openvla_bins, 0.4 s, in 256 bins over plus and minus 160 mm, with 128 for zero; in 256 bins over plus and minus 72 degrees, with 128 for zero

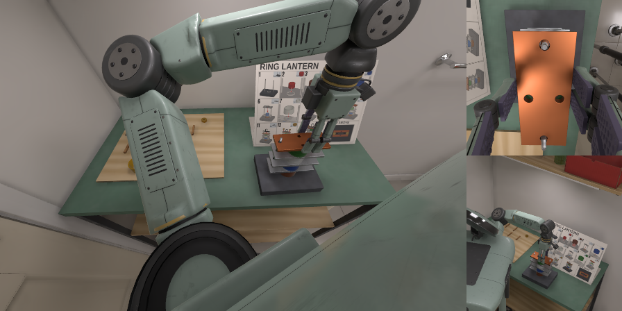R 196 -48 411, 0 61 79, 7 79 -61, 58. Base. Head -27 52. Camera 482, 0 -62 -79

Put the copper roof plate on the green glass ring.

128 128 128 128 128 128 155 128 128 128 128 128
